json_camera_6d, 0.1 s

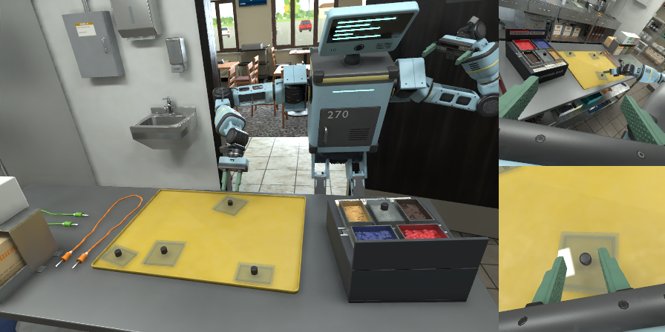R -74 86 1131, -12 96 -24, -96 -5 26, 43. L 712 -404 1079, -77 56 -31, -60 -48 64, 110. Base. Camera 653, -7 -89 -44
{"right": {"position": [-0.074, 0.086, 1.131], "rotation": [-0.239, -0.266, -0.934, -0.964, -0.053, 0.262], "gripper": 0.043}, "left": {"position": [0.712, -0.404, 1.079], "rotation": [-0.206, -0.678, -0.706, -0.604, -0.479, 0.636], "gripper": 0.110}, "base": [0.000, 0.000, 0.000]}

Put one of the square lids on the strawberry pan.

{"right": {"position": [-0.076, 0.116, 1.129], "rotation": [-0.233, -0.268, -0.935, -0.965, -0.053, 0.255], "gripper": 0.043}, "left": {"position": [0.711, -0.404, 1.078], "rotation": [-0.206, -0.677, -0.707, -0.604, -0.480, 0.636], "gripper": 0.110}, "base": [0.000, 0.000, 0.000]}
